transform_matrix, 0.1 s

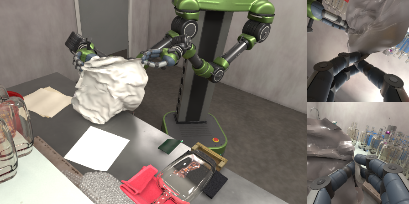R 516 -731 1020, 100 -2 1, -2 -95 32, 0, tips 0 -5 145, 12 3 146, -12 2 147. L 499 -483 1042, 36 -93 -3, 86 34 -39, 0, tips 0 3 146, 12 -4 147, -12 -2 147. Camera 1350 -570 1403, -83 13 -55, 11 99 7
right matrix: 0.000 -0.020 1.000 0.516 0.320 -0.947 -0.019 -0.731 0.947 0.320 0.007 1.020; gripper: 0.000; thumb: 0.000 -0.005 0.145; index: 0.012 0.003 0.146; middle: -0.012 0.002 0.147
left matrix: -0.370 0.855 0.363 0.499 -0.116 0.345 -0.931 -0.483 -0.922 -0.387 -0.029 1.042; gripper: 0.000; thumb: 0.000 0.003 0.146; index: 0.012 -0.004 0.147; middle: -0.012 -0.002 0.147

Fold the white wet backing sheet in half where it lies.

right matrix: 0.022 -0.026 0.999 0.541 0.428 -0.903 -0.033 -0.706 0.904 0.428 -0.009 1.018; thumb: 0.000 0.017 0.133; index: 0.012 -0.012 0.138; middle: -0.012 -0.016 0.137
left matrix: -0.453 0.812 0.369 0.515 -0.166 0.330 -0.929 -0.459 -0.876 -0.483 -0.015 1.026; thumb: 0.000 -0.020 0.131; index: 0.012 0.016 0.137; middle: -0.012 0.017 0.137
